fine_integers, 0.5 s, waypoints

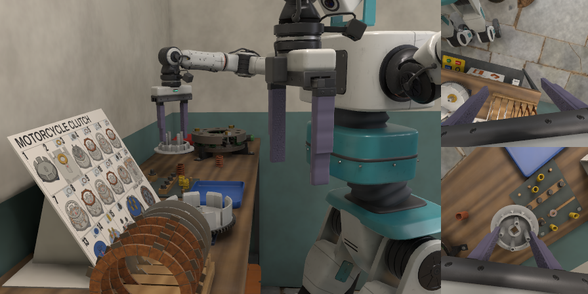R 436 -450 959, 0 -1 -100, 93 36 -1, 71. L 383 350 1044, 0 0 -100, 0 100 0, 128. Base. Camera 657 900 1196, -27 -94 -20, -96 28 -2
43636,-45028,95876,17705,25912,-135,7058,38332,34988,104448,23,-31411,-12,12800,0,0,0

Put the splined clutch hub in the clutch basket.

44946,-24883,97647,17600,26002,-104,6053,38321,35010,104439,23,-31418,0,12800,-18,2,-2
